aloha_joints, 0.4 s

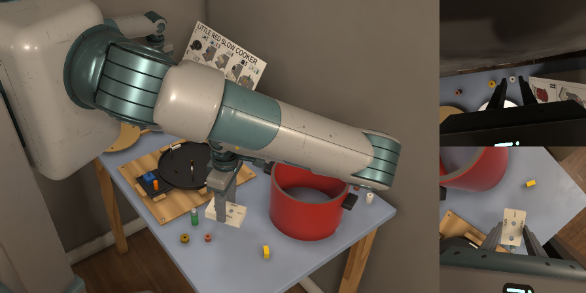R joints 55 48 -105 133 -136 78 -10, 333 -214 86, 1 0 -100, -98 -21 -1, 55. L joints 55 26 -54 42 48 -77 82, 747 414 64, 4 13 -99, 95 -33 0, 33. Torso joints 883. Base. Camera -306 -674 961, 62 46 -64, 58 -81 -2
[0.961, 0.459, -0.950, 0.731, 0.839, -1.345, 1.430, 0.26, 0.965, 0.846, -1.832, 2.318, -2.380, 1.366, -0.166, 0.43, 0.883, 0.000, 0.000, 0.000]

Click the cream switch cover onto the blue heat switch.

[0.960, 0.461, -0.950, 0.735, 0.839, -1.345, 1.432, 0.26, 1.122, 0.579, -1.951, 2.319, -2.285, 1.414, -0.695, 0.35, 0.884, 0.000, 0.000, 0.000]
